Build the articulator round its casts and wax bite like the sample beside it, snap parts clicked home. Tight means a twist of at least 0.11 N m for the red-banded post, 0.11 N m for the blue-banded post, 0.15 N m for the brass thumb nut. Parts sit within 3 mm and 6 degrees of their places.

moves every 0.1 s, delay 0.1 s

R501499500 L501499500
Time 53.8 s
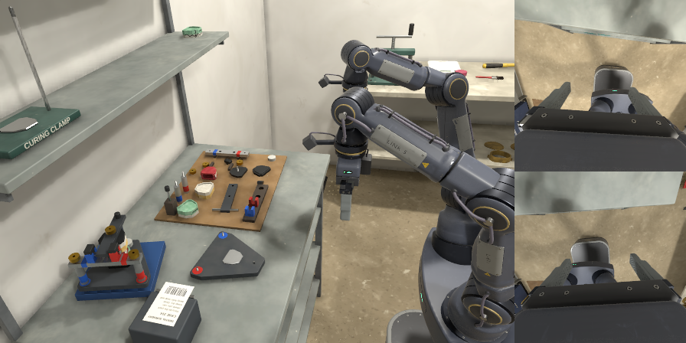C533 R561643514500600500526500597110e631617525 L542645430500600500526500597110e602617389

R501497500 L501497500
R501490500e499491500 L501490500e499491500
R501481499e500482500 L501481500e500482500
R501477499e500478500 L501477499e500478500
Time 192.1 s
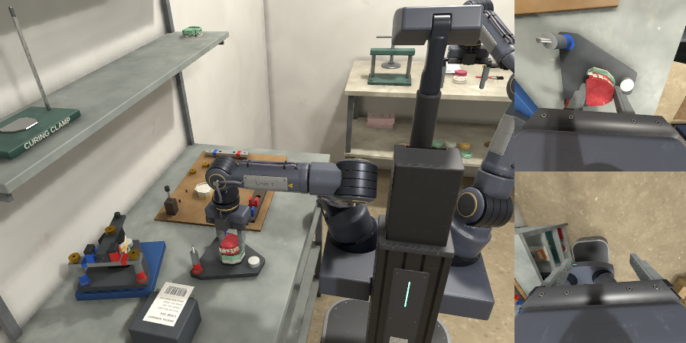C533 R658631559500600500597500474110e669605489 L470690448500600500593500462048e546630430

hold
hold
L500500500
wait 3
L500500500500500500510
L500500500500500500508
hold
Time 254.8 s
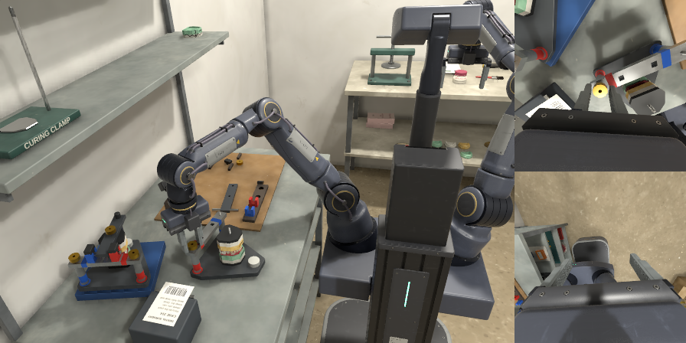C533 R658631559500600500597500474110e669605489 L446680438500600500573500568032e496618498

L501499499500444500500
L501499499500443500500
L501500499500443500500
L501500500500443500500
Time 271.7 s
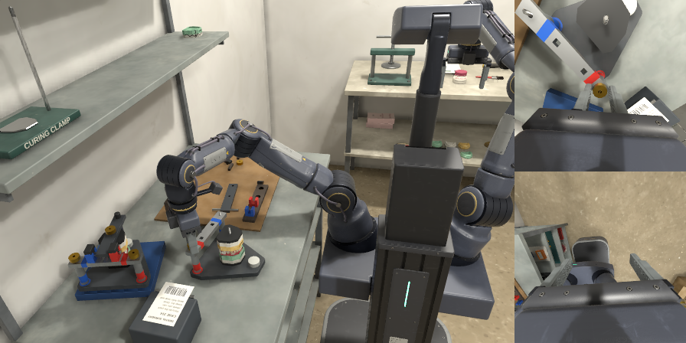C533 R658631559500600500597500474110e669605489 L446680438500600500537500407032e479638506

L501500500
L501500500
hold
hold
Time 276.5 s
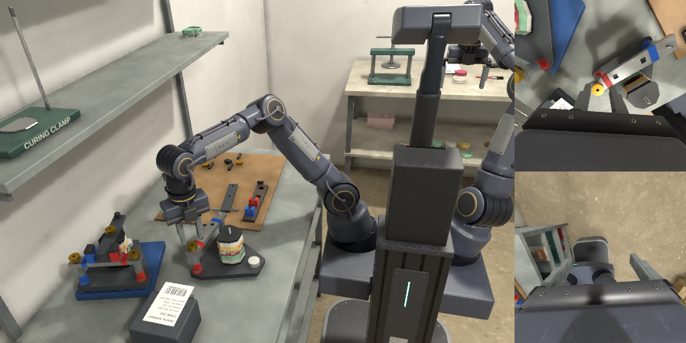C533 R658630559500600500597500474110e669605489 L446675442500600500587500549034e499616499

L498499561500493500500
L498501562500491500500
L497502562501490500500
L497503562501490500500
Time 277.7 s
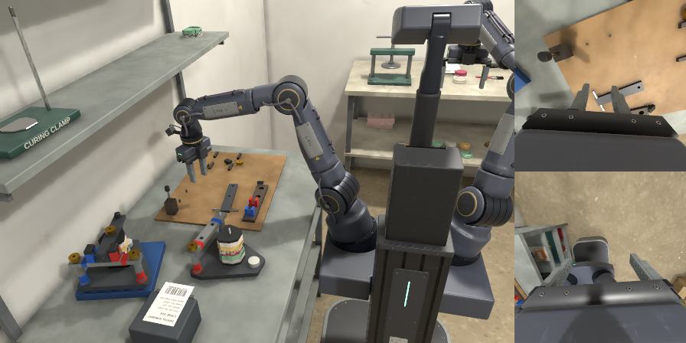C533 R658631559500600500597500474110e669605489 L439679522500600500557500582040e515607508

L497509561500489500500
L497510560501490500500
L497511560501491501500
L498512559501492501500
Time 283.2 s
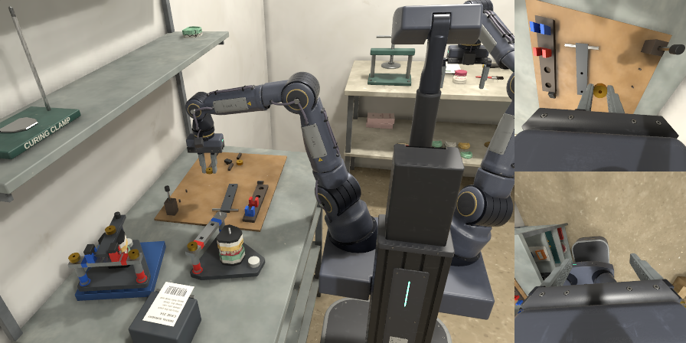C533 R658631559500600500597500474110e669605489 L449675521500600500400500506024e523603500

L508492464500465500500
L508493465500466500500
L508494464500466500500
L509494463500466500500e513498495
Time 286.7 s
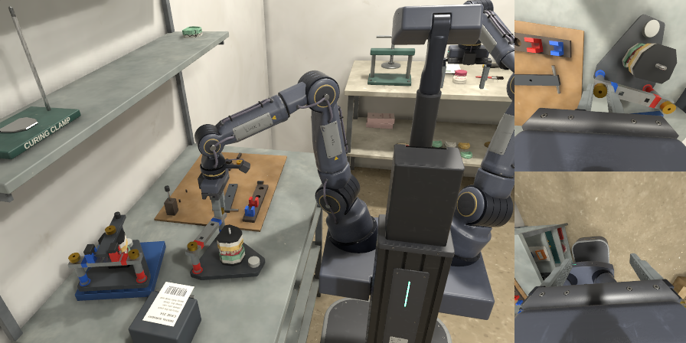C533 R658631559500600500597500474110e669605489 L461679472500600500477500403024e533601495

L500501499500556500500
L500501499500554500500
L500501499500542500500
L500501499500527500500e502500489
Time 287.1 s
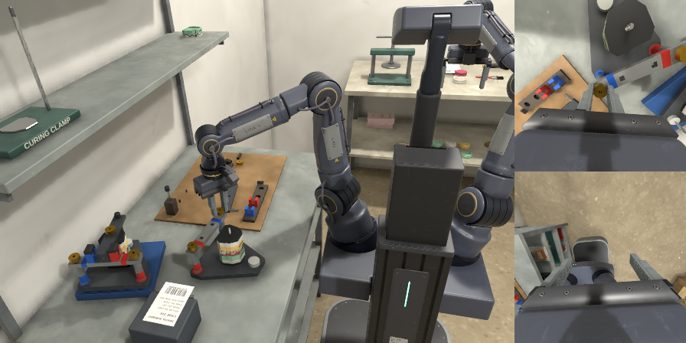C533 R658631559500600500597500474110e669605489 L461679472500600500415500447024e534601491

L500501499500521500500
L500501499500520500500
L500501499500519500500
L500501499500521500500
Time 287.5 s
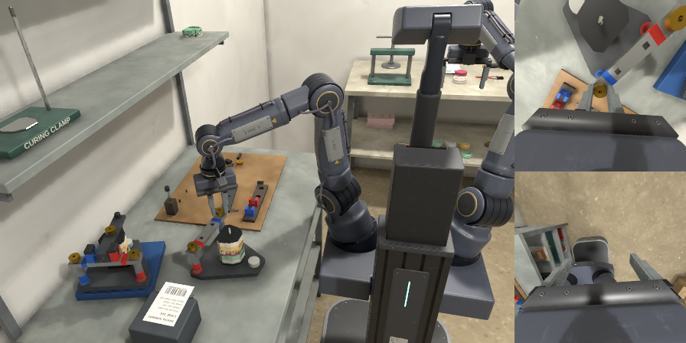C533 R658631559500600500597500474110e669605489 L461679472500600500403500476024e534601488

L500501499500535500500
L500501499500546500500
L500501499500540500500
L500501499500528500500
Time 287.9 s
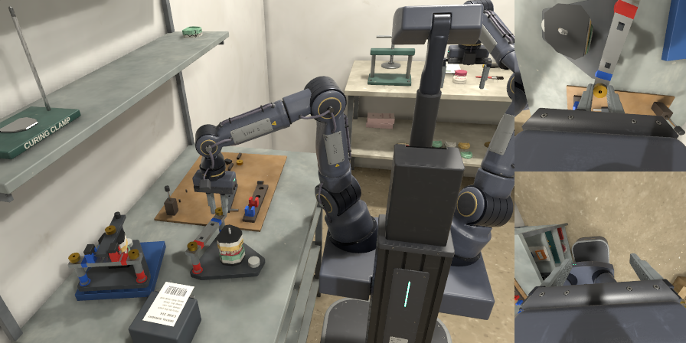C533 R658631559500600500597500474110e669605489 L461679472500600500404500528024e535601482

L500501499500521500500e502503484
L500501499500519500500
L500501499500519500500
L500501499500521500500
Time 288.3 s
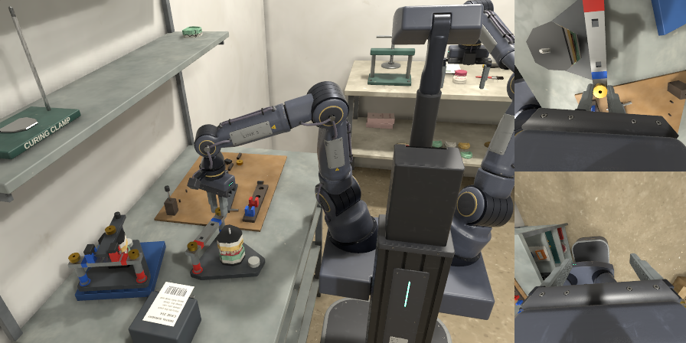C533 R658631559500600500597500474110e669605489 L460679472500600500417500556024e536603475

L500501499500535500500
L500501499500549501500
L500501499500556501500e499515461
L500501499500557500500
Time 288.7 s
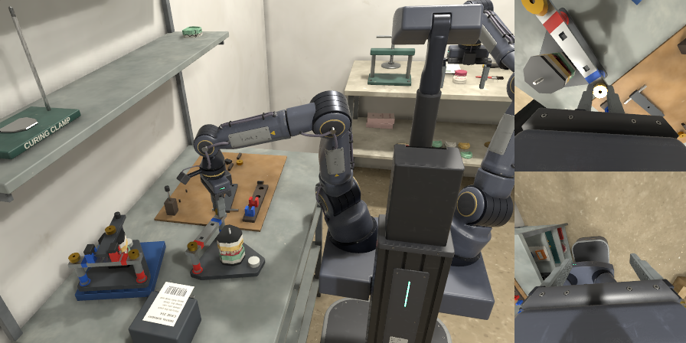C533 R658631559500600500597500474110e669605489 L460679472500600500461500592024e537605466

L500501499500558500500
L500501500500557500500
L500501500500556500500e491524467
L500501500500557500500
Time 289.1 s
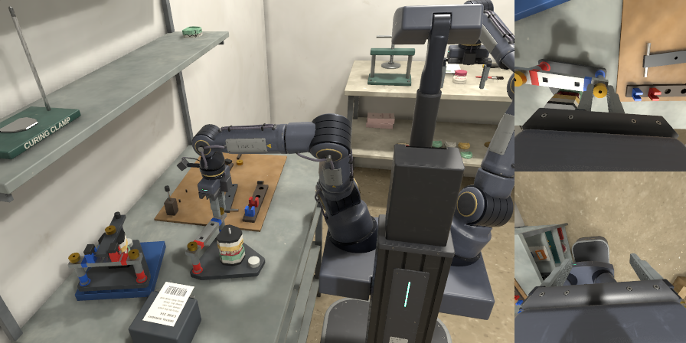C533 R658631559500600500597500474110e669605489 L460679472500600500543500590024e535613451

L500501500500558500500
L500501500500558501500
L500501500500558501500
L500501499500556500500e486528477
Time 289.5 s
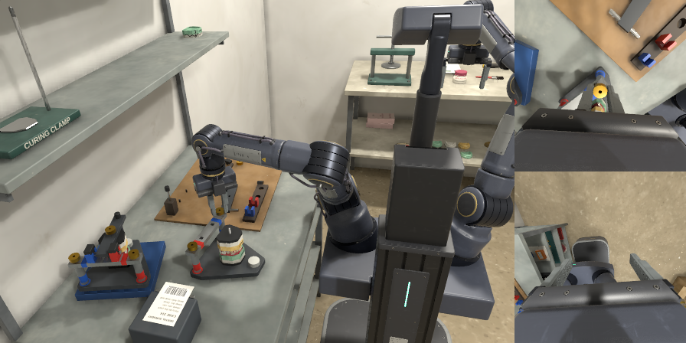C533 R658631559500600500597500474110e669605489 L461679473500600500596500528024e531623439

L500501499500542500500
L500501500500527501500
L500501500500520501500
L500501500500519500500
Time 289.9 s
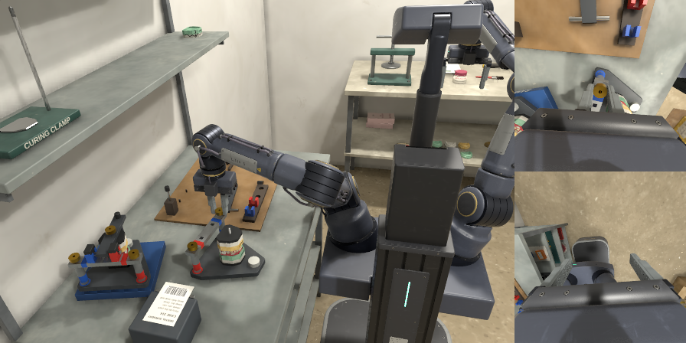C533 R658631559500600500597500474110e669605489 L461679473500600500596500473024e527632433

L500501499501519500500e498506497
L500501499501522500500e502501499
L500501500500535500500e501501499
L501502500500545501500e499504497
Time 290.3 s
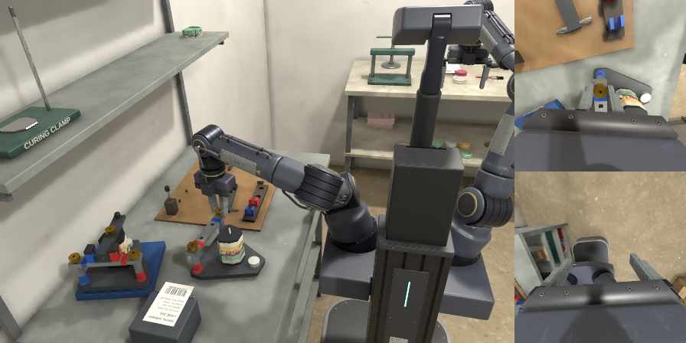C533 R658631559500600500597500474110e669605489 L461680472500600500583500444024e526634432

L500501500500533501500
hold
L500501500500502500500
hold
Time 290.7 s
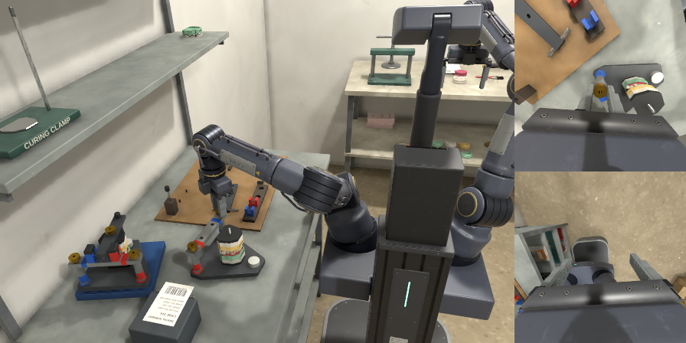C533 R658631559500600500597500474110e669605489 L461680472500600500556500417024e525635431

L500500500
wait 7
L500500500500500500510
L500500500500500500508
hold
hold
hold
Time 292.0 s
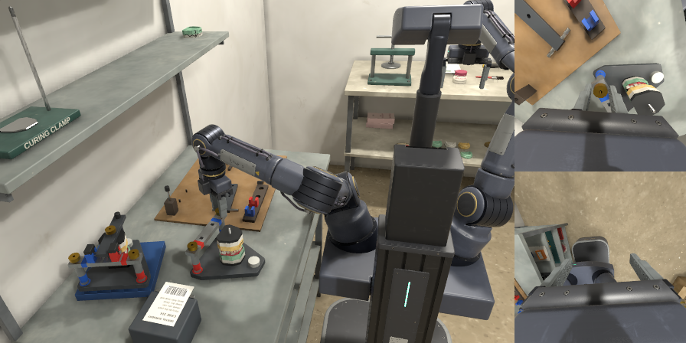C533 R658631559500600500597500474110e669605489 L461680473500600500556500417032e525635431

L501500500500486500500
L501500499500463500500
L500500499500447500500
L500500499500444500500
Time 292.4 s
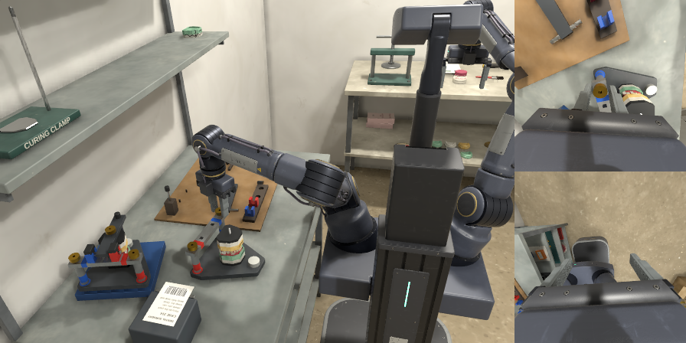C533 R658630559500600500597500474110e669605489 L461680472500600500582500443032e527632433

L500500500500444500500
L500499500500444500500
L500499500500444500500e511478523
L501499499500443500500
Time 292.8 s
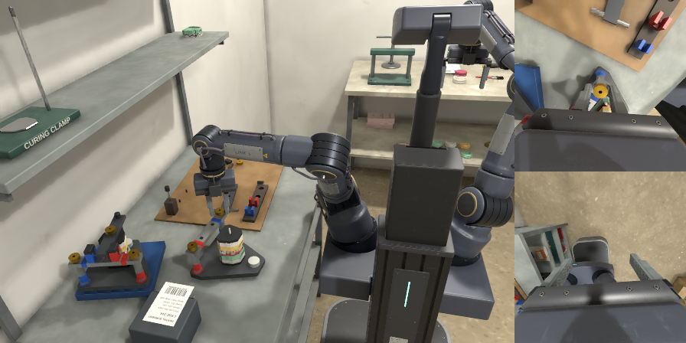C533 R658631559500600500597500474110e669605489 L460680472500600500597500523032e533620443

L501499499500444500500
L500499500500444500500
L500499500500443500500
L500500499500443500500
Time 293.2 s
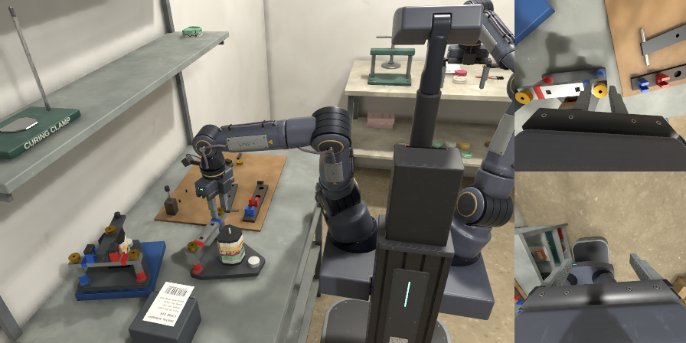C533 R658631559500600500597500474110e669605489 L461680472500600500548500588032e536611455

L500500500500443501500
L501499500500445501500
L501499500501443500500e500490533
L500500499501444500500
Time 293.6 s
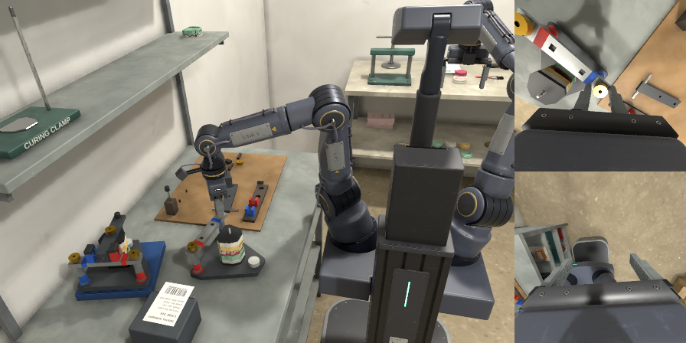C533 R658631559500600500597500474110e669605489 L461680472500600500465500594032e537604472

L500500499500444500500
L501500500500444500500
L501499500500444500500
L500499499501444500500
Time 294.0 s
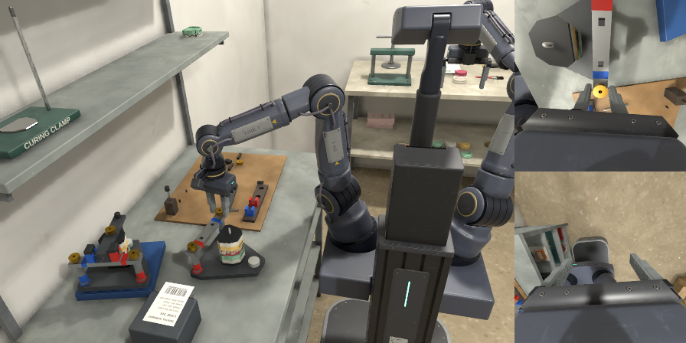C533 R658631559500600500597500474110e669605489 L461680472500600500407500537032e535601485

L500500499501443500500
L500500500500444500500
L500500500500445500500
L501499499500444500500
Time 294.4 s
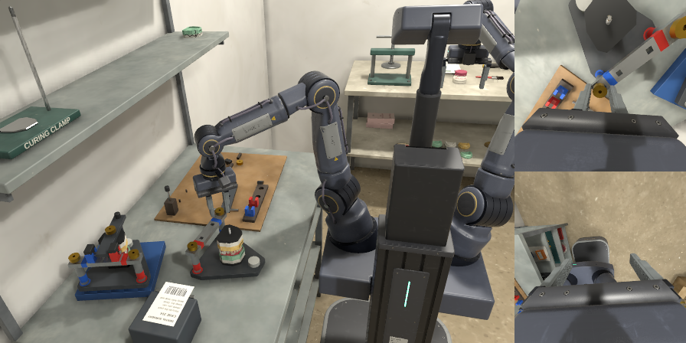C533 R658631559500600500597500474110e669605489 L460680472500600500411500454032e533601493

L501499499500444500500
L500500500500444500500
L500500500501458500500
L500499499500481500500
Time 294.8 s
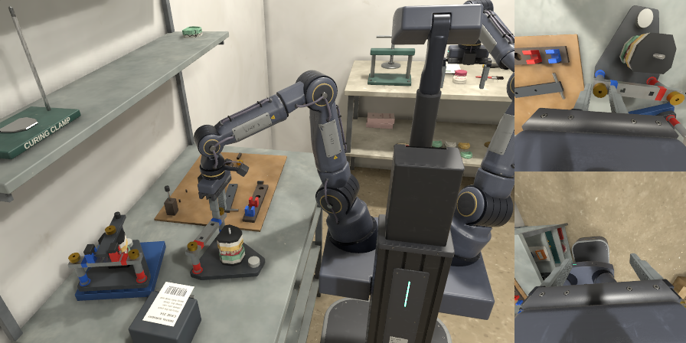C533 R658631559500600500597500474110e669605489 L460680472500600500472500404032e532601497

L501499499500495500500
hold
L501500499500501500486
hold
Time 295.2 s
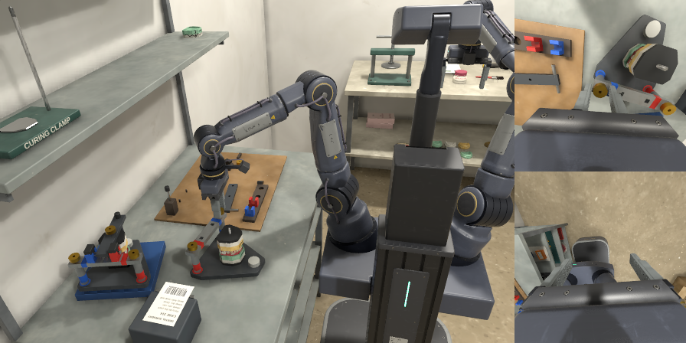C533 R658631559500600500597500474110e669605489 L461680472500600500482500402032e532601497

hold
hold
hold
hold
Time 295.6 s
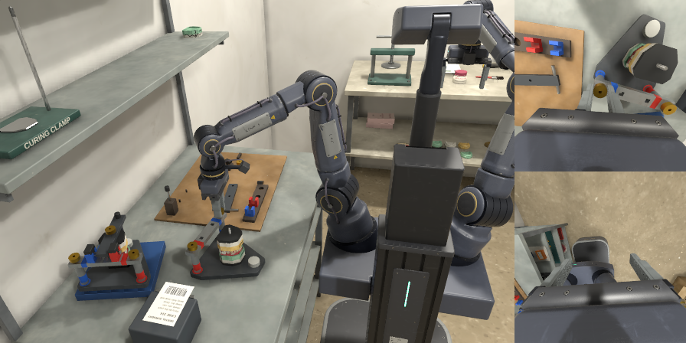C533 R658631559500600500597500474110e669605489 L461680472500600500481500402024e532601497

hold
L500499499500514500493
L500499499500538500504
L500499499500553500500
L500499499500557500500
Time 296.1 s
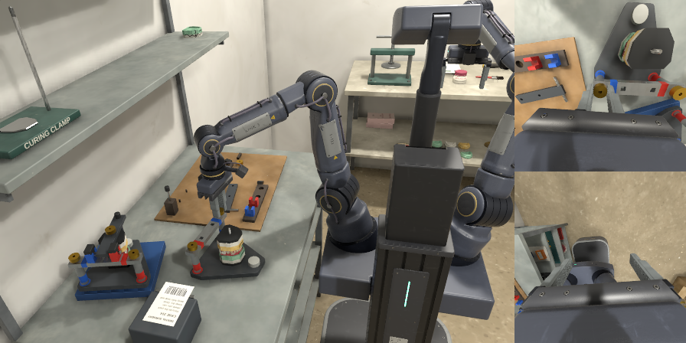C533 R658631559500600500597500474110e669605489 L461680472500600500448500415024e532601497

L500499499500558500500e504500488
L500499500500557500500
L500499500500557500500
L500499499500558500500
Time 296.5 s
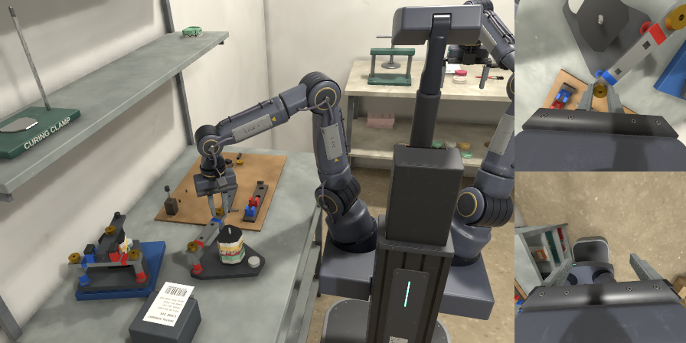C533 R658631559500600500597500474110e669605489 L461680472500600500401500483024e533601492

L500499499500558500500
L500499499500557500500
L500499499500558500500
L500499499500557500500e504505466
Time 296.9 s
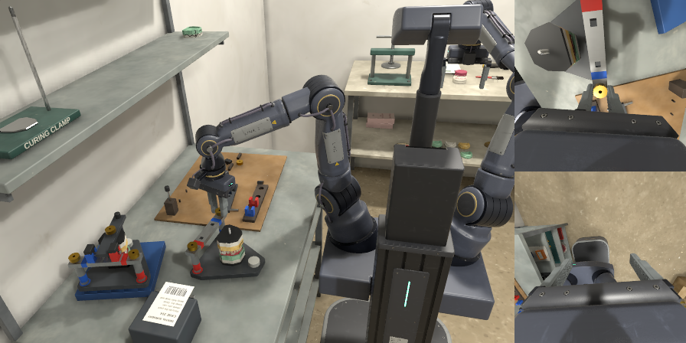C533 R658631559500600500597500474110e669605489 L461680472500600500424500565024e535601484

L501499499500556500500
L501499499500557500500
L500499499500558500500
L500499499500557500500
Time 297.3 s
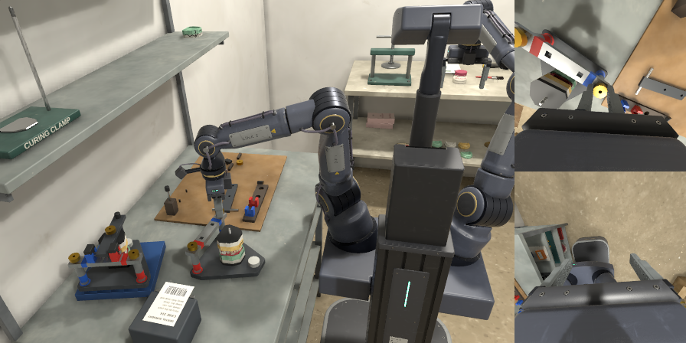C533 R658631559500600500597500474110e669605489 L461680472500600500499500600024e537604469

L501499499500556500500
L501499499500556500500
L500499499500558500500
L500499499500558500500
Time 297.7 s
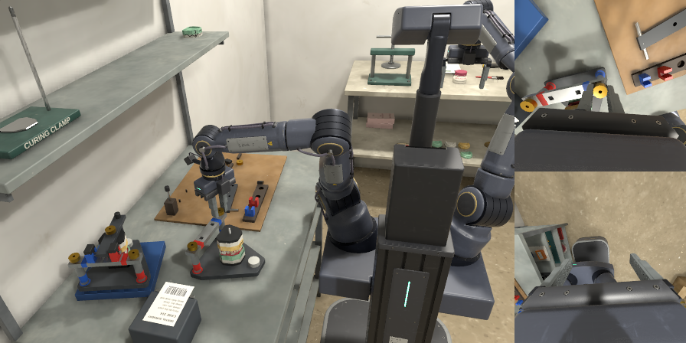C533 R658631559500600500597500474110e669605489 L461680472500600500574500567024e536611454

L500499499500547501500e492522473
L500499499500531501500
L500499499500522500500
L500499499500519500500
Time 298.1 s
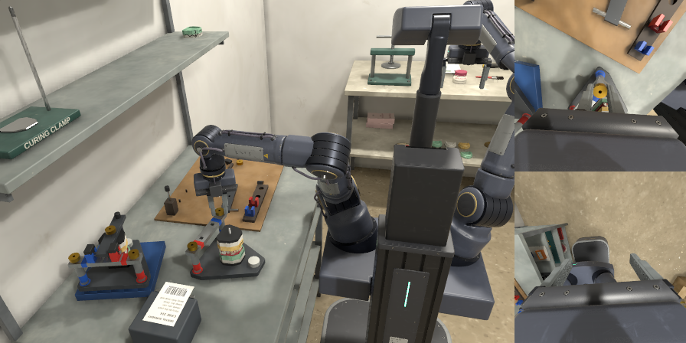C533 R658631559500600500597500474110e669605489 L461680472500600500599500511024e533620443

L500499499500519501500
L500500499500519501500
L500499499500528500500
L500499499500544500500
